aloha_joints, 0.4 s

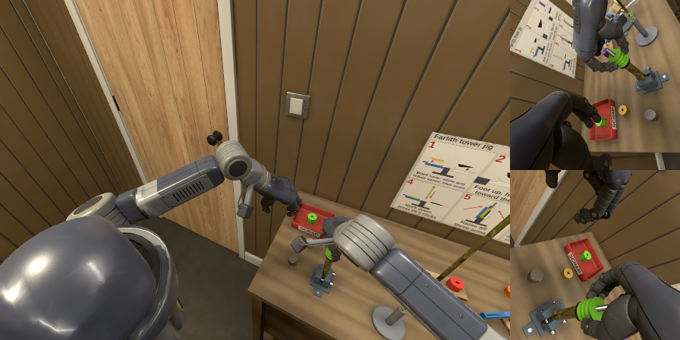R joints 4 61 -74 94 28 -85 39, 475 83 173, 10 -15 -98, 82 57 0, 25, tips 14 24 125, 23 63 125, 6 65 125, -10 43 56, -22 41 51. L joints 74 68 -79 110 75 -67 -28, 473 249 211, 21 15 -97, -59 81 0, 46, tips 15 -16 124, 24 -77 125, 6 -77 125, -10 -40 66, -22 -39 59. Torso joints 679. Base. Camera 102 54 692, 62 47 -63, 60 -80 0
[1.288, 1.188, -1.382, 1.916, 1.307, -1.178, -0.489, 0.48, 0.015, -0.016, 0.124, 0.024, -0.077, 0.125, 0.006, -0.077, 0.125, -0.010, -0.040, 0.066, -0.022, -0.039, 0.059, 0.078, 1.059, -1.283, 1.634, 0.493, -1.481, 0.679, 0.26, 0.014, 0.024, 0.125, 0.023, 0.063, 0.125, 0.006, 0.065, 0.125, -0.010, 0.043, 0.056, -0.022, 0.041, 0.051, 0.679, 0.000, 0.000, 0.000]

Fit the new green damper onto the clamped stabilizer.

[1.289, 1.188, -1.382, 1.916, 1.307, -1.178, -0.489, 0.47, 0.015, -0.017, 0.124, 0.024, -0.077, 0.125, 0.006, -0.076, 0.125, -0.010, -0.040, 0.066, -0.022, -0.039, 0.059, 0.078, 1.057, -1.285, 1.631, 0.491, -1.477, 0.680, 0.32, 0.014, 0.020, 0.125, 0.023, 0.066, 0.125, 0.006, 0.069, 0.125, -0.011, 0.043, 0.056, -0.022, 0.041, 0.051, 0.679, 0.000, 0.000, 0.000]
